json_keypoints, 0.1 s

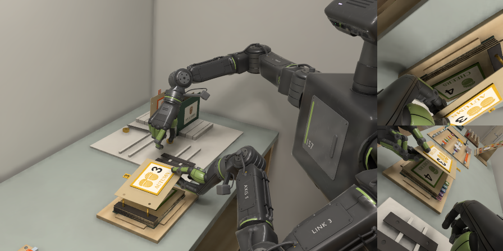R 411 -376 922, -1 1 -100, 62 79 0, 26, tips 15 18 109, 16 75 109, 6 44 68, -10 40 60, -21 40 55. L 408 -172 946, 82 -58 4, 6 15 99, 0, tips 15 -38 124, 24 -53 125, 6 -53 126, -10 -43 57, -22 -42 52. Base. Camera 567 738 1528, -18 -89 -42, -98 17 7
{"right": {"points": [411.6, -376.9, 1042.3, 396.4, -394.3, 922.3, 424.9, -358.0, 922.3], "thumb": [15.4, 18.3, 109.4], "index": [16.0, 75.2, 109.3], "middle": [6.1, 43.6, 67.8], "ring": [-9.6, 40.4, 60.4], "little": [-21.1, 40.0, 54.6]}, "left": {"points": [310.2, -103.2, 942.1, 408.7, -170.9, 956.1, 407.4, -173.9, 936.4], "thumb": [14.7, -38.0, 124.3], "index": [23.8, -52.9, 125.5], "middle": [6.3, -53.2, 125.7], "ring": [-10.4, -42.6, 56.7], "little": [-21.9, -41.8, 51.6]}, "base": [0.0, 0.0, 0.000]}

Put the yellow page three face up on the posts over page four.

{"right": {"points": [411.5, -376.6, 1042.2, 396.2, -394.1, 922.3, 424.8, -357.9, 922.2], "index": [15.7, 75.8, 109.1], "middle": [6.1, 43.6, 65.9], "ring": [-9.5, 41.4, 58.0], "little": [-21.2, 41.0, 52.3]}, "left": {"points": [310.3, -103.2, 941.9, 408.8, -170.9, 956.2, 407.6, -174.0, 936.3], "thumb": [15.1, -46.1, 121.9], "index": [22.7, -49.0, 124.3], "middle": [6.2, -50.3, 124.7], "ring": [-10.6, -42.9, 56.6], "little": [-21.2, -41.3, 52.2]}}
